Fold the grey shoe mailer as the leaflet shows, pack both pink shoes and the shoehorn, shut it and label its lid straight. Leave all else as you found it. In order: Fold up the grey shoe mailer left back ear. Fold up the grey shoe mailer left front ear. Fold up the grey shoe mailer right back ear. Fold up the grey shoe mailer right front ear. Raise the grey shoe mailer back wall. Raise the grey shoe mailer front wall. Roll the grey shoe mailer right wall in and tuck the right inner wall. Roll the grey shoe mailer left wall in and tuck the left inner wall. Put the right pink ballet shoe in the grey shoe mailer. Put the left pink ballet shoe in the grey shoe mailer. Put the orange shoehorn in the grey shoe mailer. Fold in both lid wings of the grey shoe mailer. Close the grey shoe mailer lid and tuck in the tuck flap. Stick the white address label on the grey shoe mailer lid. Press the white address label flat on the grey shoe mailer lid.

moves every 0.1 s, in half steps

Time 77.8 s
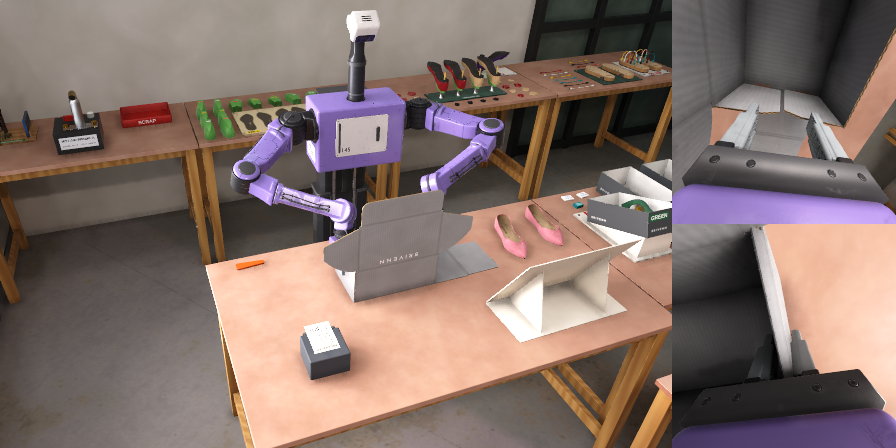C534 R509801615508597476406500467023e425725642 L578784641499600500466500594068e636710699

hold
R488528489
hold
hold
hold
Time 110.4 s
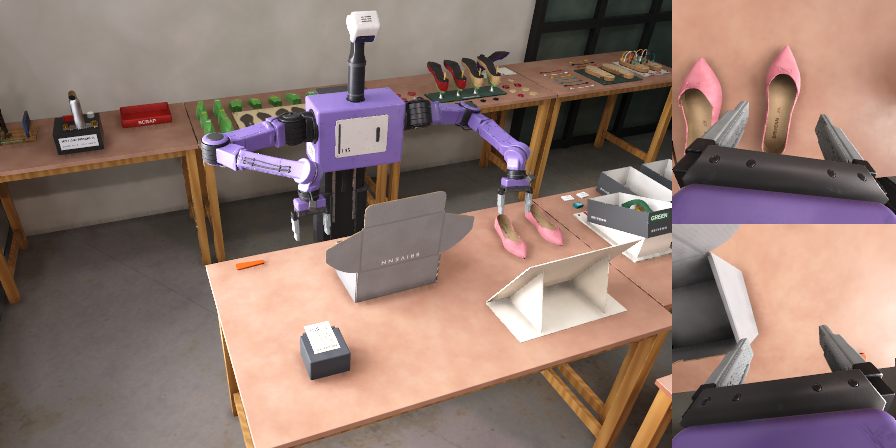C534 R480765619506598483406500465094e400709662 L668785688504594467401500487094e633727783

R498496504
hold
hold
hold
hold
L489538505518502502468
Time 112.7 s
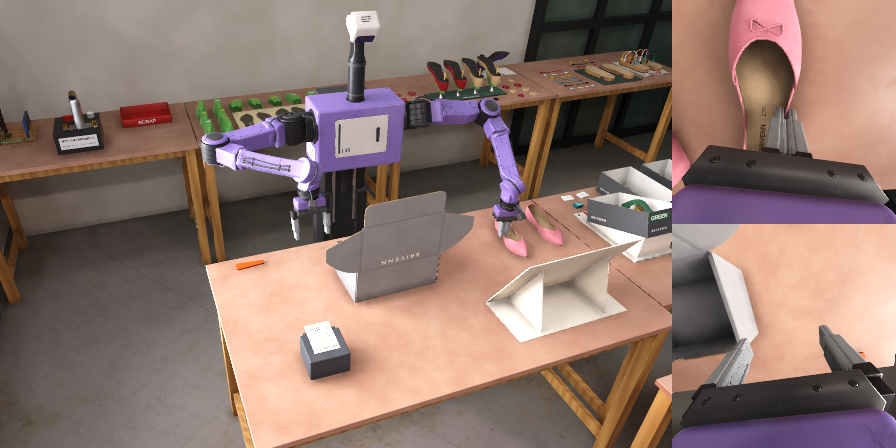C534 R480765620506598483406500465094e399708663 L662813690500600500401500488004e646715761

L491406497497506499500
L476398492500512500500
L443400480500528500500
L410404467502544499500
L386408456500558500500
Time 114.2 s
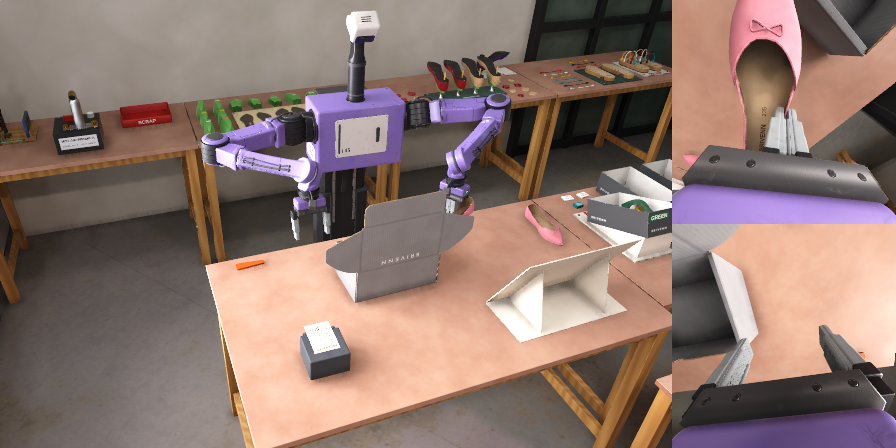C534 R480765620506598483406500465094e399709663 L603775666501600499424501565004e648699731

L356486431499542503500
L365494425499538503500
L372500418498536501500
L377504414498534501500
L378506413498534501500
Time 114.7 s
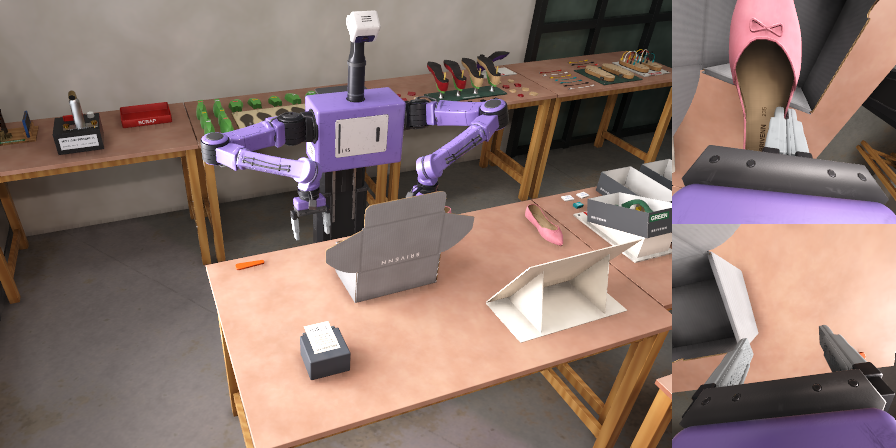C534 R480765620506598483406500465094e399708663 L576773652501600500445501584004e635693701

L378508413498534501500
L386508418498532501500
L415504439
L450502466497512502500
hold
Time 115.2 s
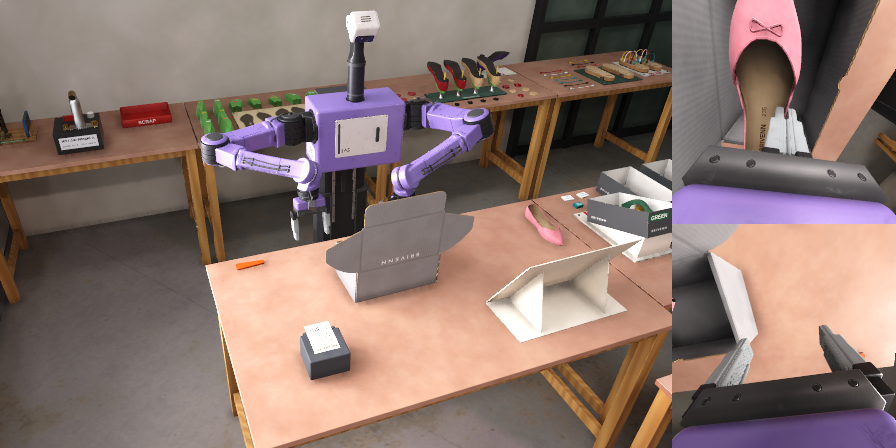C534 R479765619506598483406500465094e399708663 L554774636501600500464501593004e619694684

hold
hold
hold
hold
hold
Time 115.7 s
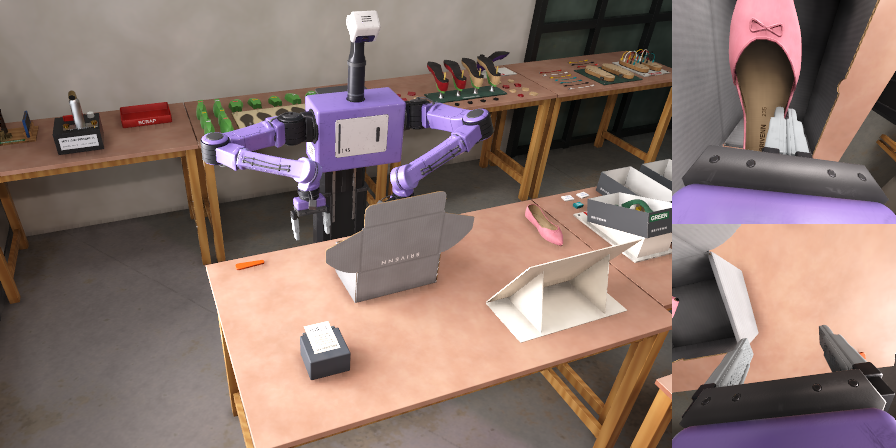C534 R480765620506598483406500465094e399708663 L554774635500600499465501593004e618694683

L501498502
hold
hold
hold
hold
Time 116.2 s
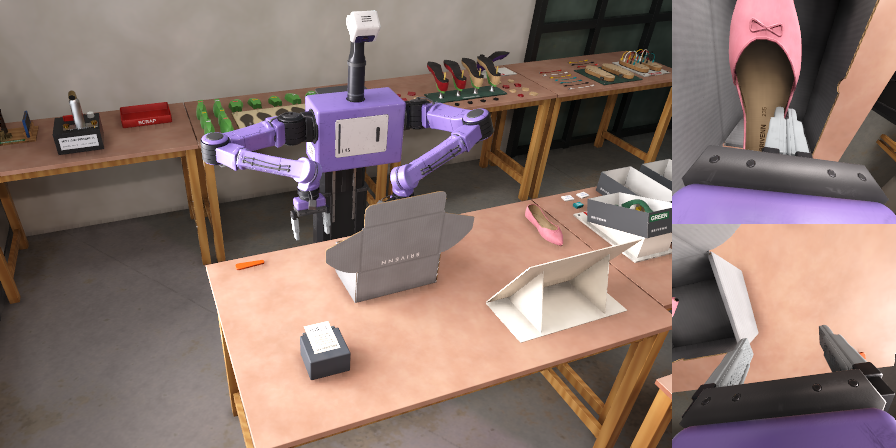C534 R480765620506598483406500465094e399708663 L554774636500600499465501593004e618694683

L484508480503504501500
L471522461503506501500
L471552454503506501500
L485580460
L498604475
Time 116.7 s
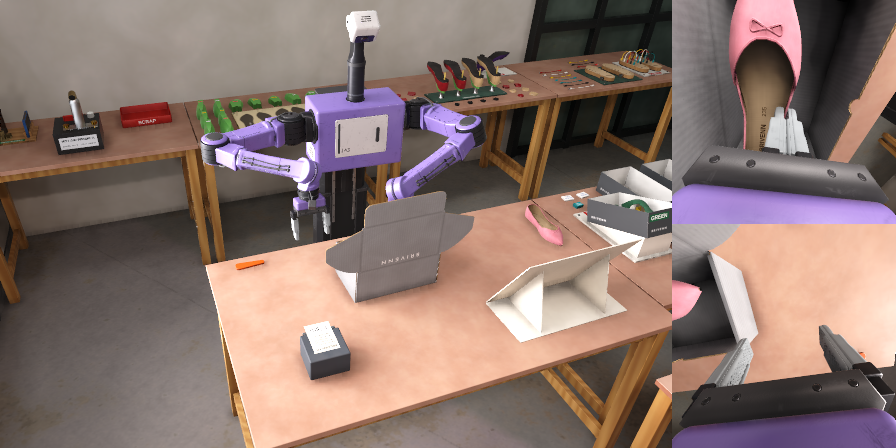C534 R479765620507598483406500465094e399708663 L550783629500600501467499594004e612698678

L504614488
L504616495
L502612496
L502592496
L501570497
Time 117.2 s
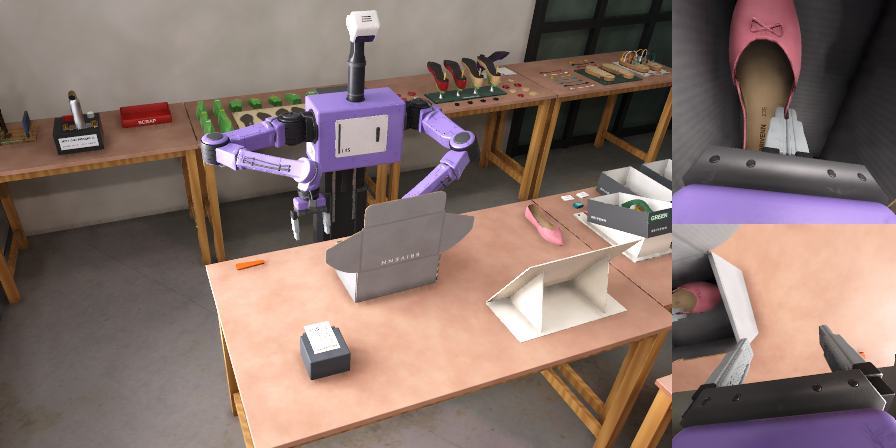C534 R480765620506598483406500465094e399708663 L550805627500600501467499594004e608711676

L502550499
L501538502
L501524502
hold
hold
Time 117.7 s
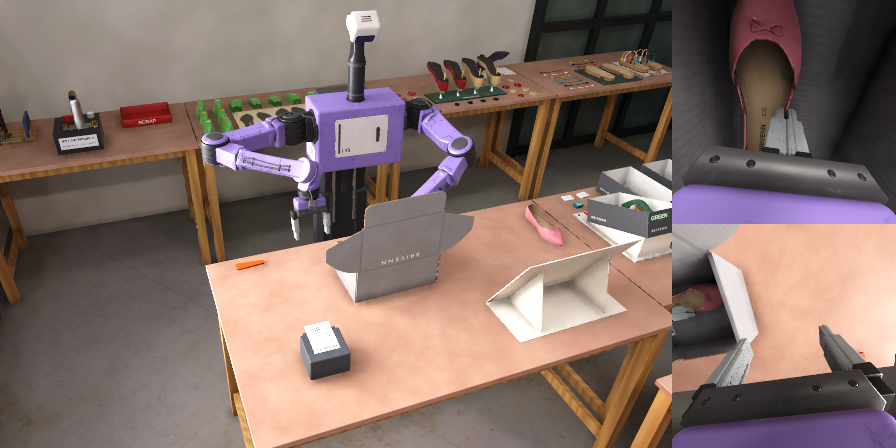C534 R480765620506598483406500465094e399708663 L551811627500600500467500594004e607716675

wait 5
L501498502
hold
hold
L500498500
hold
hold
L500500500500500500510
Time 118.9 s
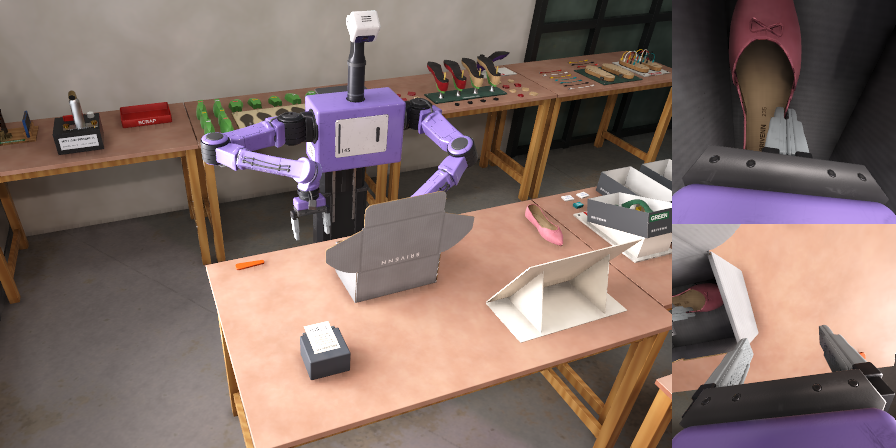C534 R480765620506598483406500465094e399708663 L551811628500600500467500594004e607716675

hold
hold
hold
L498484501
L499456503
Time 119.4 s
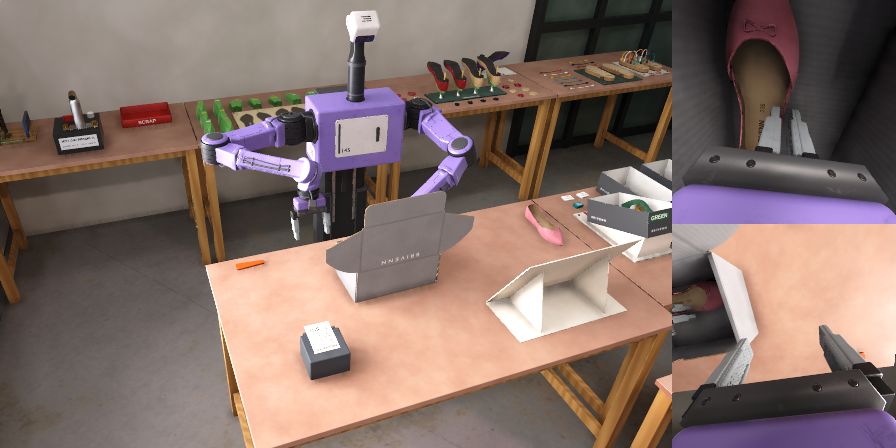C534 R480765620506598483406500465094e399708663 L551811628500600500467499594014e607716675

L499426506
L500404510
L501386519
L502368528
L515368540500492500507
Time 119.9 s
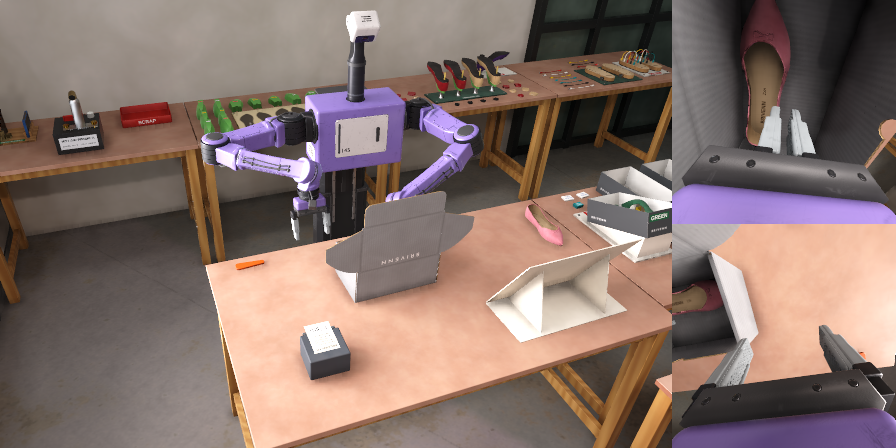C534 R480765620507598483406500465094e399708663 L551792630500600500467500594014e612704677

L536388553498478501500
L564418566496458505514e587462572
L589448575496442508500
L605466581494430509512
L612476584492426510500
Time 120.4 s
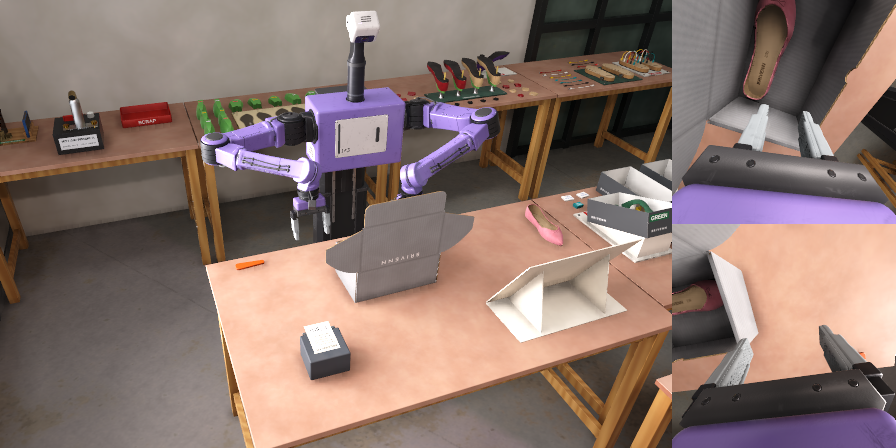C534 R480765620507598483406500465094e399708663 L563775642497600496443501582044e629695692

L613480585492424510511
L613480585492422510500
L617486580493430507504
L624494573494444506500
L631504566495460503504
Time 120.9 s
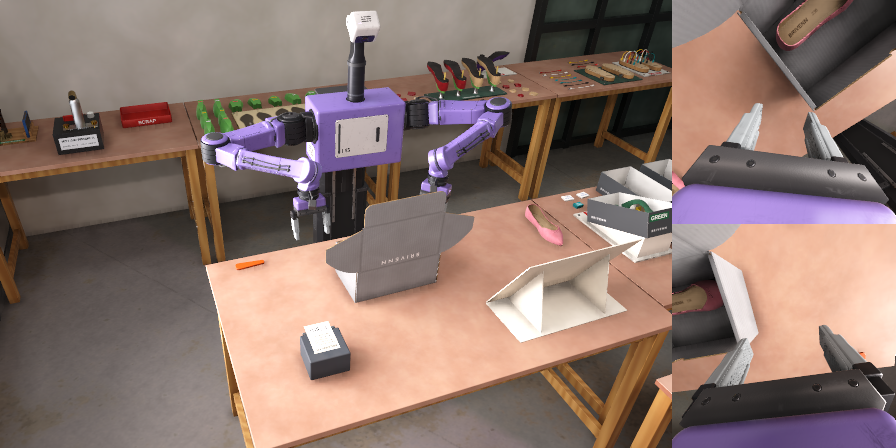C534 R480765620507598483406500465094e399708663 L586771658494599487411500545059e646699724

L635512561494470502500
L639514558494474499503
L640516557494476499500
L641516559496478501504
L641516559496478501500
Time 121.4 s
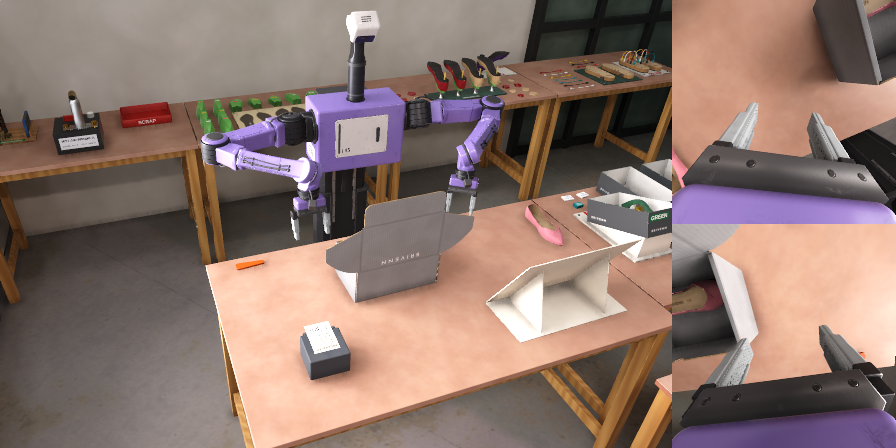C534 R480765620507598483406500465094e399708663 L613773670495598482404501528070e647711757

L641518559496478501503e457548618
L643518558494478499500e455538601
L644518559496478498503
L646516558496478498500
L644516559494476499504
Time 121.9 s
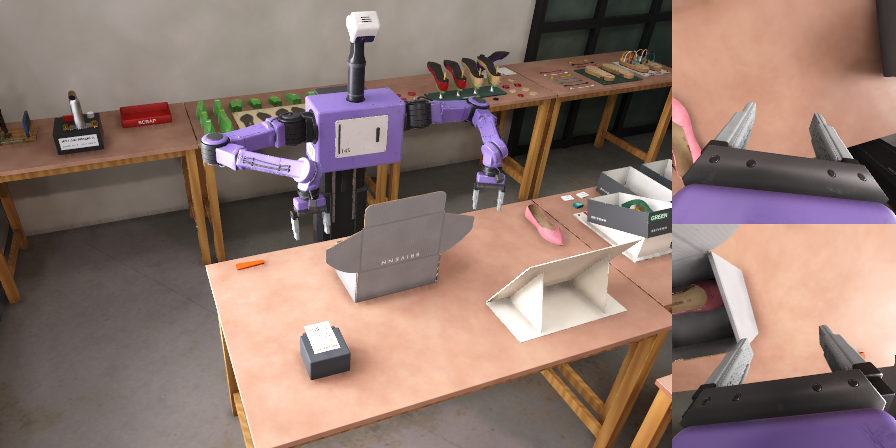C534 R480765620507598483406500465094e399709663 L641776681498597477401501514076e639719777

L644516559494476499500
L642516561494476499503
L644514559494478499500
L643514558494478499504
L643514558494478499500
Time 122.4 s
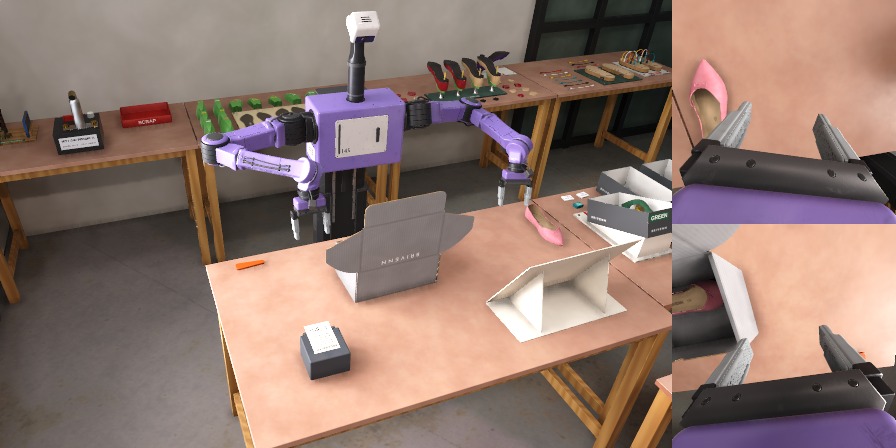C534 R480765620507598483406500465094e399709663 L670779693501596473400501498087e634722784

L641516559494478499503
L643514558494478499500
L640514557494478499504
L642514556494478499500
L617512549494482499500
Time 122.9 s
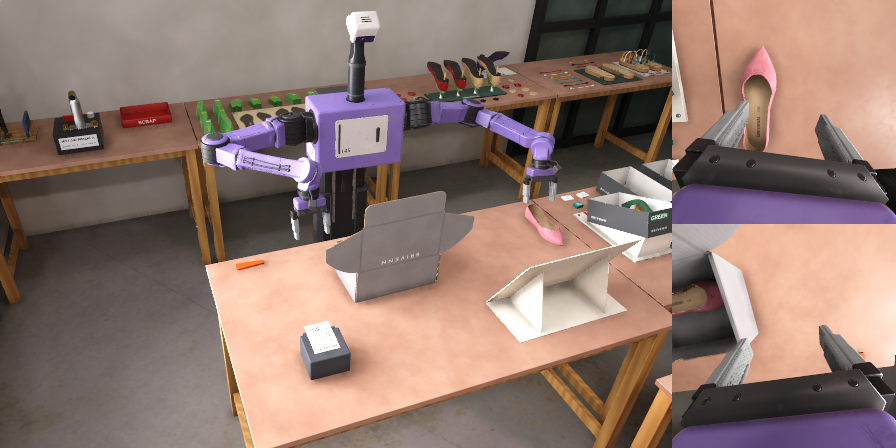C534 R480765620507598483406500465094e399709663 L698782704505595470401500483094e636723780

L577508532497488499500
hold
hold
hold
hold
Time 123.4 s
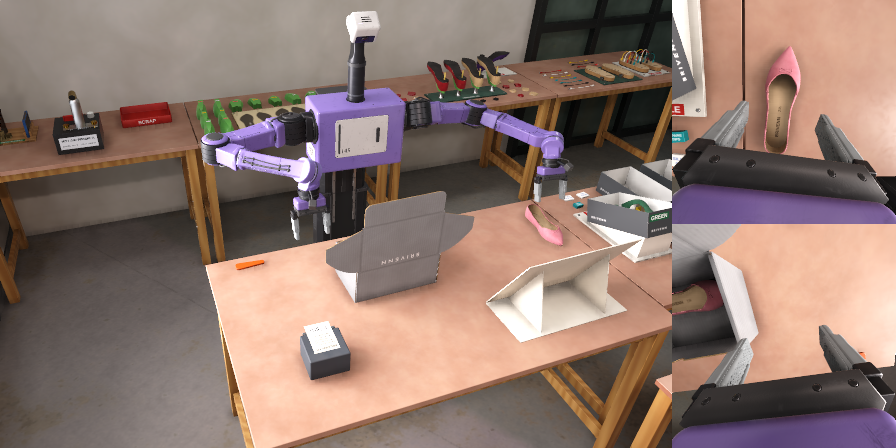C534 R480765620506598483406500465094e399709663 L707783708507595469403500478094e638722777

hold
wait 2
L500500500
hold
hold
L488538503518498505468
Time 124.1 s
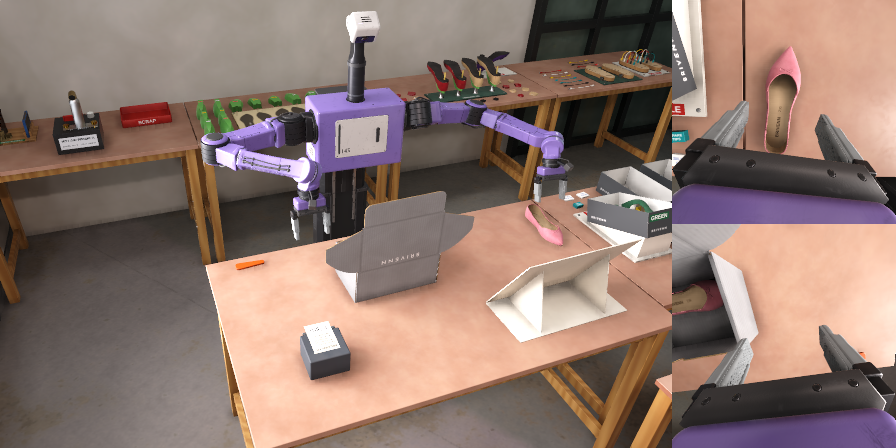C534 R480765620506598483406500465094e399709663 L707783708507595469403500478094e638722777

L476576507536496507460
L463608510551496511460
L463614510554496512470
L472600509540498509500
L486580507522498504500
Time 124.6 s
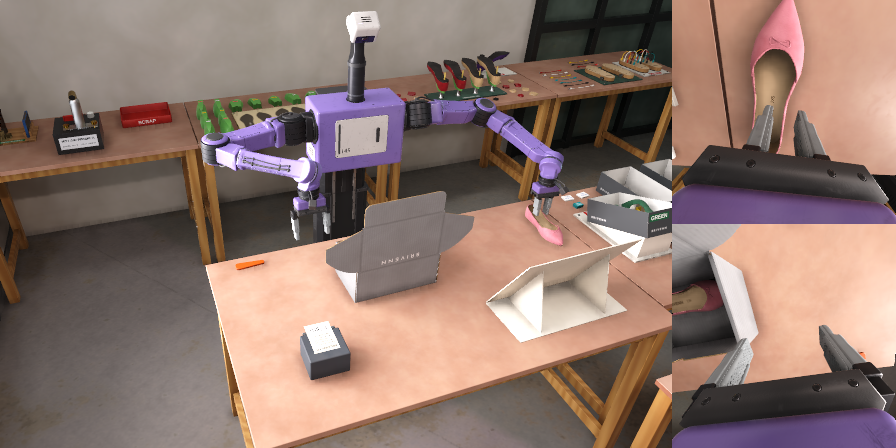C534 R480765620506598483406500465094e399709663 L702801709500600497403500475032e645717765

L494566506
L499556503
L499540503
L502522499500500500468
hold
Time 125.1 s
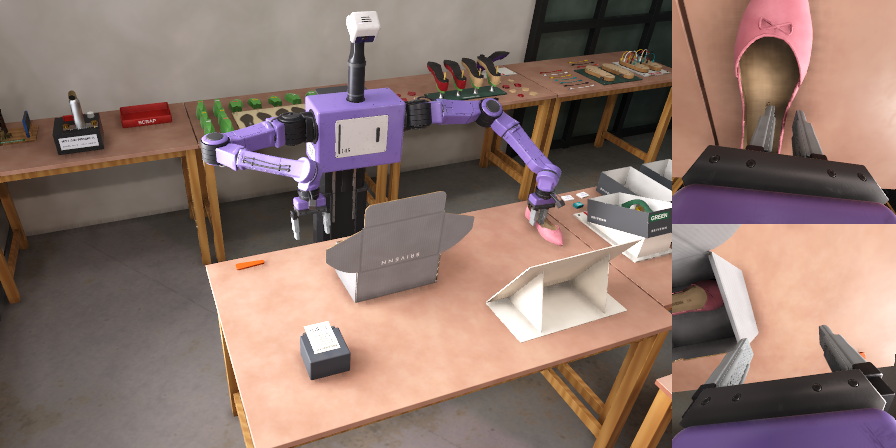C534 R480765620506598483406500465094e399709663 L701812710500600500403500475011e647714758

L500502500
hold
hold
hold
L499470498
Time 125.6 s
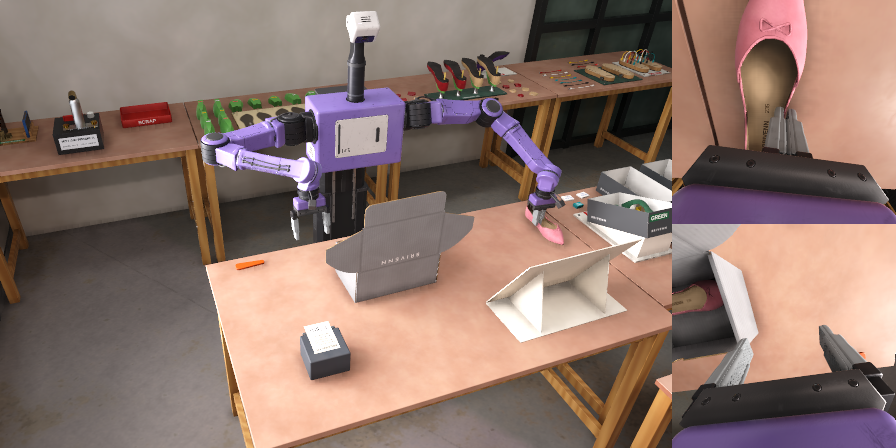C534 R480765620507598483406500465094e399709663 L701812710500600500403500475005e647714757

L496438498
L489410495500496500500
L473404492500490500500
L437412478500476500500
L402424462499464498500
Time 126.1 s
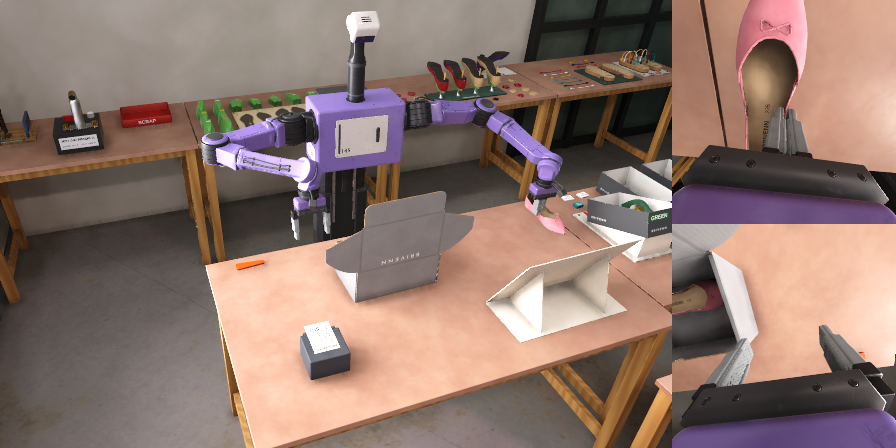C534 R480765620506598483406500465094e399709663 L698799709500600500404500472005e644718768

L374436450500454500500
L362440446500450500500
L357442445500448500500e489502519
L357444445500448500500
L354446444500448500500
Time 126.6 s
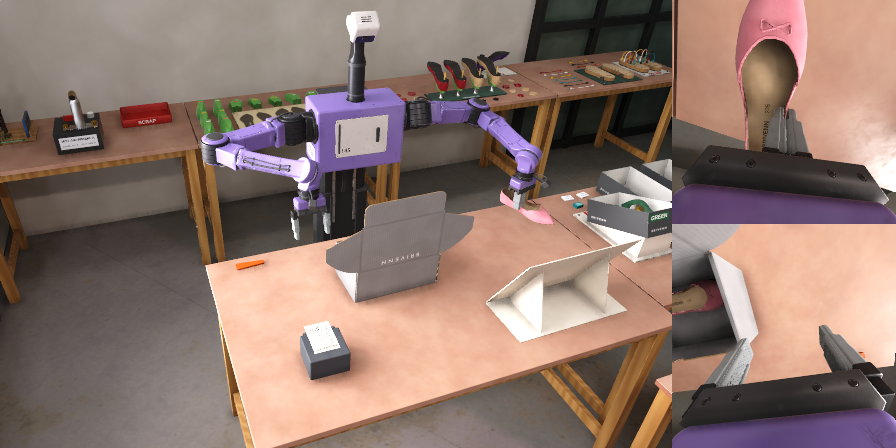C534 R480765620506598483406500465094e399708663 L671785698501600500420501441005e640720775

L354448444500448500500
L353458440499450503500
L353470436499450503500
L350478432499452503500
L350482432500452500500
